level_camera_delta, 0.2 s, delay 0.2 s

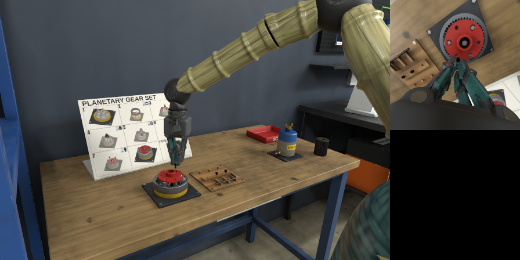R -50 373 837, 0 100 0, -96 0 27, 8. Base. Camera 473, 1 31 95, 100 -3 0

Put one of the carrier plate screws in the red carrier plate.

R497503498500506500493 B500500500
